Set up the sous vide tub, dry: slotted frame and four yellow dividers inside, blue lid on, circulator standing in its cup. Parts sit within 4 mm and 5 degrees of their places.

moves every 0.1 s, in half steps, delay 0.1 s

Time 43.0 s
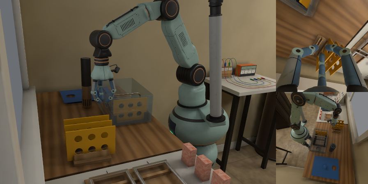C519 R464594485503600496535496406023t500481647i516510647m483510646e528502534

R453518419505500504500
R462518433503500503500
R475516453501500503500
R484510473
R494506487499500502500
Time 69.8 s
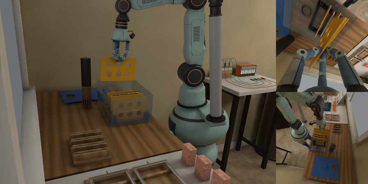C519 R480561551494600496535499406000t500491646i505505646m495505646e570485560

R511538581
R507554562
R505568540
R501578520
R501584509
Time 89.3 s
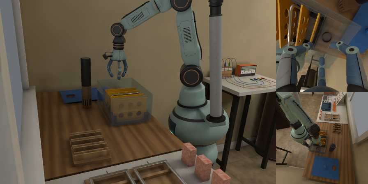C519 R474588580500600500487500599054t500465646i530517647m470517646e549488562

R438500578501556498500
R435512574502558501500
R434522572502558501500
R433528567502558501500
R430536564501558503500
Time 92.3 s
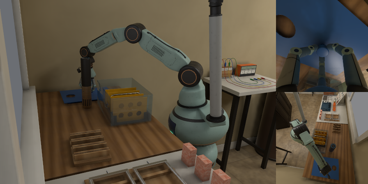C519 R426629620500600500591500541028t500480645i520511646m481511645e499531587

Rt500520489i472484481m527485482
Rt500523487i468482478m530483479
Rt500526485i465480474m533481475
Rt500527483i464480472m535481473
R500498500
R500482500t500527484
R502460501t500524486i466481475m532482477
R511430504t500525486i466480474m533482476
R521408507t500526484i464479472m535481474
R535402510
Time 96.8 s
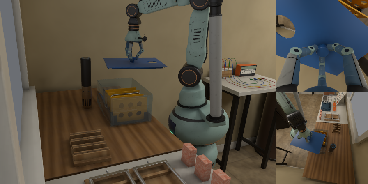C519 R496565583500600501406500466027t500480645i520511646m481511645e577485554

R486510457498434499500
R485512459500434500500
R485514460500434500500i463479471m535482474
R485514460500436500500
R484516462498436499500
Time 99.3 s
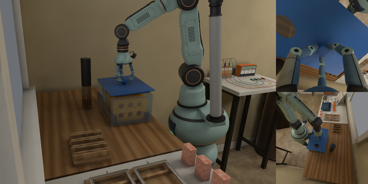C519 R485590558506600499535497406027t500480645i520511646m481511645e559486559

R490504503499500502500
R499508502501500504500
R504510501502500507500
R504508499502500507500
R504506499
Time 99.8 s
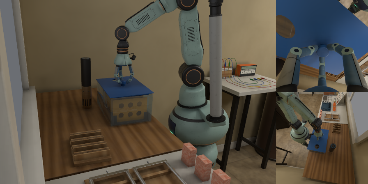C519 R485592558502600499535499406027t500480645i520511646m481512645e559486559

R504504499
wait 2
R500502500t500520490i470484480m528485482
Rt500507497i489494495m510494496
Rt500499500i501500500m499500500
Rt500497500i502501500m498502500
Rt500495500i504502500m496502500
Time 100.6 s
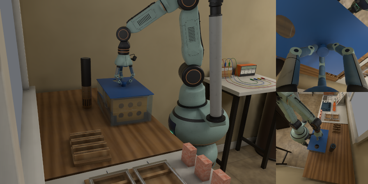C519 R485593558502600499535499406031t500478645i522512646m480512646e560486559

Rt500493500i505503500m494503500
R500502500t500493501i504503500m494503501
Rm496502501
hold
Rt500499501
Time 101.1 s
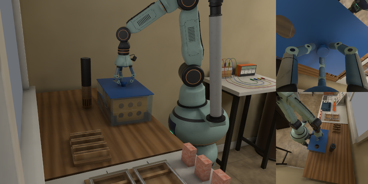C519 R485593558502600499535499406046t500469646i527516646m473516646e559486559

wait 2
R500484500
R500466500t500494500i505503500m495503500
R493450502t500488500i510506500m490506500
R482438504
R462432510
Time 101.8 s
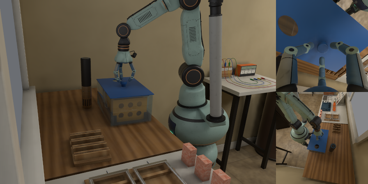C519 R484585558502600499535499406060t500461647i533519646m467519647e563486559

R446430514
R432434518
R425440520501500503500m499500500
R417448523
R415456523
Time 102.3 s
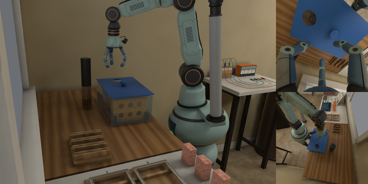C519 R467567563501600500535500406069t500457647i537521646m463521647e551488559

R412462521
R410470521
R408480520
R408488520
R424500515501498503500
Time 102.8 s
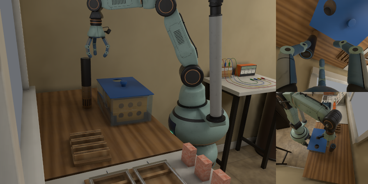C519 R443558569501600500535499406070t500457647i537521646m463521647e527498562

R445508510
R469508504
R487506502
hold
hold
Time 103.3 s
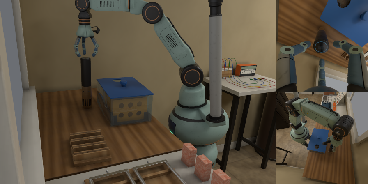C519 R433560571500600500536500407070t500457647i537521646m463521647e520503563

hold
R499512502
R499526502
R497536501
R497540503499502502500t500506500i495497500m505497500
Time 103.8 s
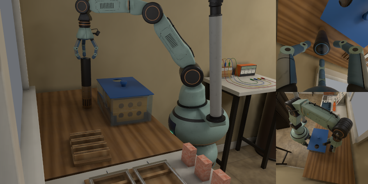C519 R433564571500600500536500407070t500457647i537521646m463521647e520503563

R497542503t500512500i490494500m510494500
R499536502t500512500m510494500
R499526502t500511500i490494500m511494500
R499512502t500506500i501501500m501500500
R500506500t500511496i485491495m515492495
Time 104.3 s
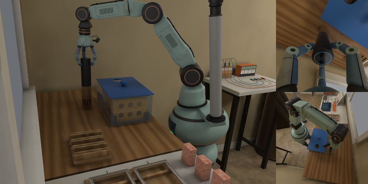C519 R432572572499600500535500406050t500470647i530518647m471517647e519503563

Rt500523489i470482484m530483484
R500504500t500531482i459476473m540477472
Rt500530484i460477474m539478474
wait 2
R500486500
R500466500
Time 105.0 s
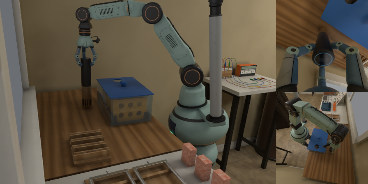C519 R432573572500600500535500406046t500472646i529517646m473516646e519504563

R500442500500500500500
R503424499
R503408499
R504400499
R511400498
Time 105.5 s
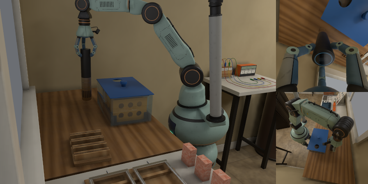C519 R432555571499600500535500406046t500472646i529517646m473516646e519504563

R520398497500504500500
R537404496498512499500
R553412496498520499500
R571432498500528500500m539480474
R586448503501532498500
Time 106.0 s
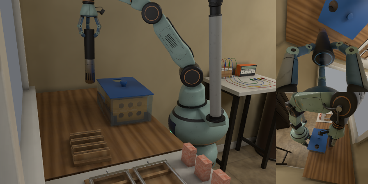C519 R441530571499600500524500403046t500472646i529517646m473516646e524500563

R595464513501534498500
R596476524500534500500
R591484537500534500500
R583486547501532498500
R563494548501528498500
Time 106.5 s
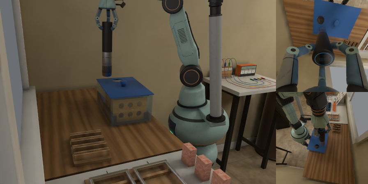C519 R466524577499600500492500400046t500472646i529517646m473516646e550488561

R543504541500520500500
R521516529500512500500
R511522517501506498500
R504516508
R501508503
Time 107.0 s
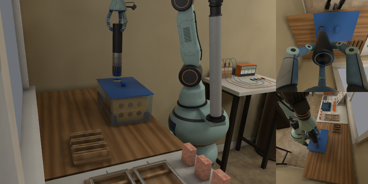C519 R475528585500600500478500402046t500472646i529517646m473516646e556487560

R500500500500500500500i459478474
hold
hold
R501502503
R500510506
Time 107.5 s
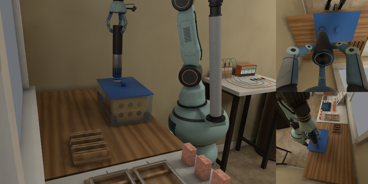C519 R475529585500600500478500402046t500472646i529517646m473516646e556487560

R501512504
R501512503
R500512500
R500516500
R501524498
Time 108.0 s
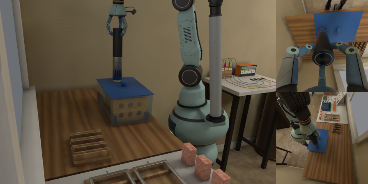C519 R475533586500600500478500402046t500472646i529517646m473516646e557487560

R501534498
R502550501t500528486i459478474m540480475
R502562501
R502572501
R500574500
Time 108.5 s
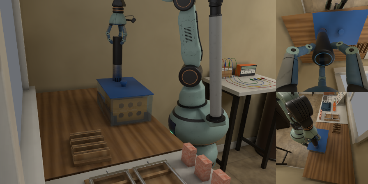C519 R475548586500600500479500402046t500472646i529517646m473516646e558486560

R500566500
R500556500
R502544501
R502532501
R501524498
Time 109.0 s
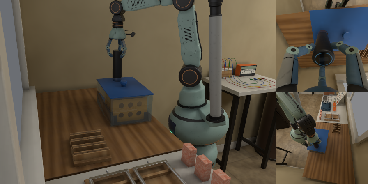C519 R475564586500600500479500402046t500472646i529517646m473516646e557487560

R501520498
R500518500
R502518501
R500514500
R500506500
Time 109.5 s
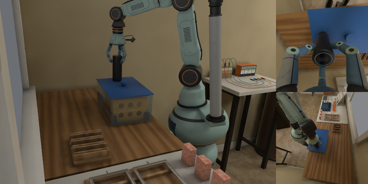C519 R475571586500600500479500402046t500472646i529517646m473516646e556487561

R500500500i459479474m540481474
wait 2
R500504500t500515495i477488491m523489491
Rt500499500i499500500m500499500
Rt500498500i502501500m498501500
Rt500496500i503502500m497502500
Rt500490500i506504500m493504500
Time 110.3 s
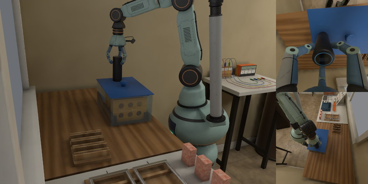C519 R475572586500600500479500402052t500469646i532519646m471518646e556487561

Rt500488500i507504500
Rt500492500i505502500m495502500
Ri500499500
R500492500
R500476500
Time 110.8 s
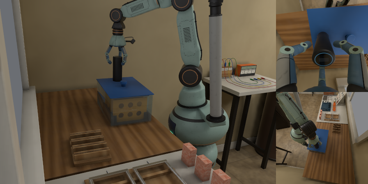C519 R475571586500600500479500402067t500459646i536521646m465521646e556487560

R503454499
R505432498
R521428495
R546436489
R570450483
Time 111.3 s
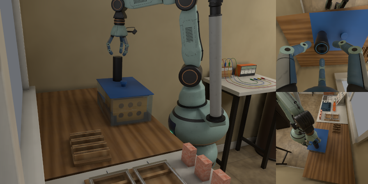C519 R480555585499600500479500402066t500459646i536520646m465521646e563486558

R582462479
R578470479
R561478484
R542486490499500497500
R521492495
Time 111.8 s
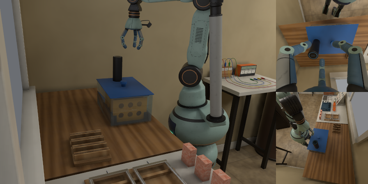C519 R498547580499600500478500402066t500459646i536520646m465521646e581485552

R509496499
hold
hold
hold
hold
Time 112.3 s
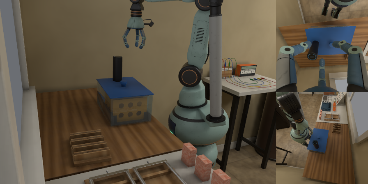C519 R499547580500600500478500402066t500459646i536520646m465521646e582485552

hold
hold
hold
hold
hold
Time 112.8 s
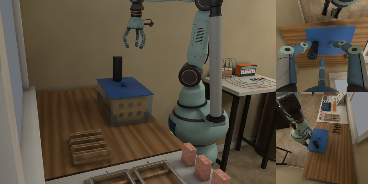C519 R499547580500600500478500402066t500459646i536520646m465521646e582485552

done
